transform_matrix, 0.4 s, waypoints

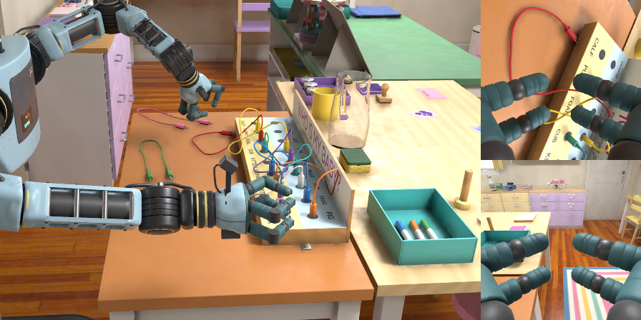R 642 -459 226, 100 0 0, 0 -100 0, 19, tips 19 -18 109, 19 18 109, -19 18 109, -19 -18 109. L 530 275 126, 38 48 -79, 72 39 58, 19, tips 19 18 109, 19 -18 109, -19 -18 109, -19 18 109. Base. Camera 461 -1283 696, 9 90 -42, 100 -9 2
right matrix: -0.002 -0.003 1.000 0.642 0.004 -1.000 -0.003 -0.459 1.000 0.004 0.002 0.226; gripper: 0.019; thumb: 0.019 -0.018 0.109; index: 0.019 0.018 0.109; middle: -0.019 0.018 0.109; ring: -0.019 -0.018 0.109
left matrix: -0.583 0.719 0.377 0.530 0.788 0.388 0.478 0.275 0.197 0.576 -0.793 0.126; gripper: 0.019; thumb: 0.019 0.018 0.109; index: 0.019 -0.018 0.109; middle: -0.019 -0.018 0.109; ring: -0.019 0.018 0.109
base: 0.000 0.000 0.000

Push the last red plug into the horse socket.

right matrix: -0.002 -0.003 1.000 0.642 0.005 -1.000 -0.003 -0.458 1.000 0.005 0.002 0.226; thumb: 0.019 -0.018 0.110; index: 0.019 0.017 0.109; ring: -0.019 -0.019 0.109
left matrix: -0.844 0.483 0.231 0.549 0.533 0.800 0.275 0.345 -0.052 0.356 -0.933 0.126; thumb: 0.019 0.017 0.110
